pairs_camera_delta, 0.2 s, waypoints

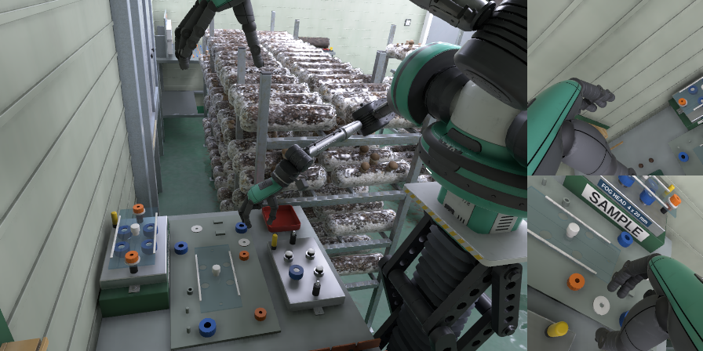R -13 135 1034, -6 88 47, -98 4 -21, 47, tips 15 16 124, 24 77 125, 6 78 125, -10 40 66, -22 39 60. L -65 -183 559, -6 87 48, 97 -5 22, 96, tips 15 12 123, 21 -106 124, 4 -106 125, -13 -107 122, -28 -104 102. Base. Camera 720, 6 -87 -48

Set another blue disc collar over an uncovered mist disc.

R: position x=-31 y=-3 z=+45 rotation rx=-0.3 ry=+6.3 rz=+3.5 grip=-1 thumb thumb_x=-1 thumb_y=-1 thumb_z=+0 index index_x=+0 index_y=+0 index_z=+0 middle middle_x=+0 middle_y=+1 middle_z=+0 ring ring_x=+0 ring_y=+0 ring_z=+0 little little_x=+0 little_y=+0 little_z=+0 | L: position x=+0 y=+0 z=+0 | base forward=+0 left=+0 turn_left=+0.0
